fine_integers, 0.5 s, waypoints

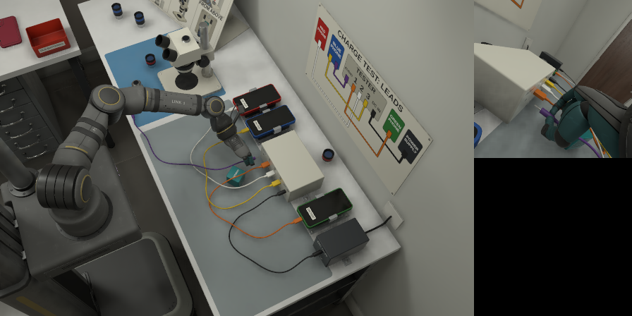R 562 27 41, 26 -20 -94, -1 -98 21, 0, tips 15 29 90, 16 45 92, 6 38 53. Base. Camera 219 -596 1300, 22 45 -87, 90 -43 0
56239,2662,4126,29060,328,3887,0,1543,2897,9022,1558,4500,9200,570,3784,5257,0,0,0

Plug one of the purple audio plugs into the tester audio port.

57171,2649,3949,29114,311,3641,0,1637,3601,8629,1659,3800,8806,569,3788,5293,-1,-18,0
